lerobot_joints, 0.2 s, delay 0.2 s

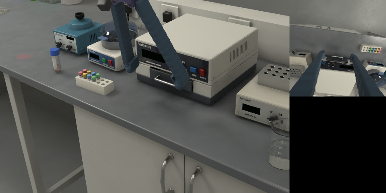R joints 49 58 75 4 25 -8, 694 -754 102, 27 -26 -93, 70 71 0, 151. Torso joints 365. Camera -329 -662 621, 86 -5 -50, -9 -100 -5
{"j1.pos": 49.3, "j2.pos": 58.0, "j3.pos": 75.3, "j4.pos": 4.1, "j5.pos": 24.8, "j6.pos": -8.3, "grip.pos": 79, "t1.pos": 364.7}

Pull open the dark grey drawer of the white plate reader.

{"j1.pos": 49.1, "j2.pos": 61.2, "j3.pos": 70.7, "j4.pos": 3.2, "j5.pos": 26.2, "j6.pos": -6.7, "grip.pos": 60, "t1.pos": 364.7}
